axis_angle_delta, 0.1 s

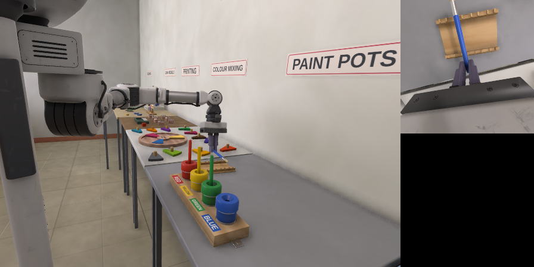R 775 28 842, -14 -19 -97, -93 36 6, 9. Base. Camera 97 -594 1130, 67 70 -23, 73 -68 5

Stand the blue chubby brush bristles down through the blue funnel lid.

position: -0.1 0.0 3.6; rotation: 0.54 0.48 0.69 9.6; gripper: 0.6
base: 0.0 0.0 0.0
